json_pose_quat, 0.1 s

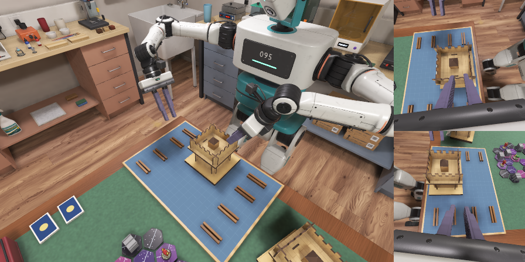R 450 -211 183, 10 54 -84, 98 -18 0, 24. L 383 59 195, 4 -50 -87, -100 -7 -1, 24. Base. Camera 833 324 730, -51 -50 -70, -69 72 -2
{"right": {"position": [0.450, -0.211, 0.183], "rotation": [0.182, -0.736, -0.614, -0.220], "gripper": 0.024}, "left": {"position": [0.383, 0.059, 0.195], "rotation": [0.174, 0.705, -0.661, 0.189], "gripper": 0.024}, "base": [0.000, 0.000, 0.000]}

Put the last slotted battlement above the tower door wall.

{"left": {"position": [0.410, 0.106, 0.195], "rotation": [0.176, 0.715, -0.647, 0.198]}}
